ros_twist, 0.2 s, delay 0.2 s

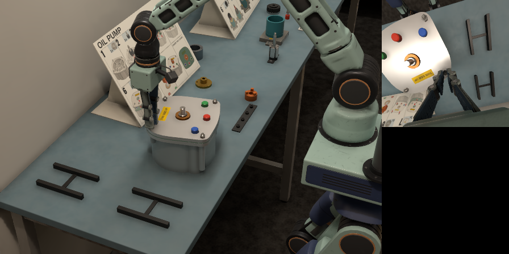R 540 116 156, 0 0 -100, -1 100 0, 12. Base. Camera -125 1283 1101, 34 -73 -59, -91 -42 -1

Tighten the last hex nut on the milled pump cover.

twist: {linear: {x: 0.001, y: -0.003, z: -0.001}, angular: {x: -0.01, y: 0.04, z: -2.04}}
gripper: {position: 0.007}
cmd_vel: {linear: {x: 0.000, y: 0.000}, angular: {z: 0.00}}
